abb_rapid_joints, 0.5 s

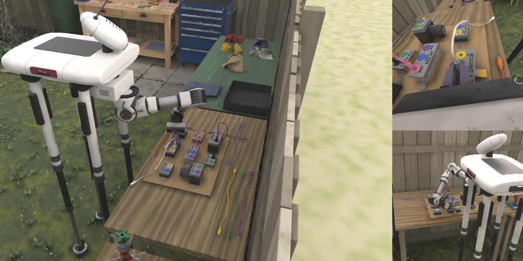R joints -18 103 -128 120 111 -108 26, 443 158 874, 23 -86 -45, -97 -26 0, 10. Torso joints 668. Base. Camera 922 -1239 1984, -20 80 -57, 96 27 4
MoveAbsJ [-17.9,102.5,-128.1,120.2,111.3,-107.6,25.6], vmax, fine, tool0;
g_MoveTo 10.2;
Set_torso [668.3];
Set_base [0.0,0.0,0.0];

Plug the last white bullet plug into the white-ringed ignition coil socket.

MoveAbsJ [-17.8,103.1,-126.9,120.5,111.6,-107.5,25.6], vmax, fine, tool0;
g_MoveTo 26.2;
Set_base [0.1,0.0,0.0];
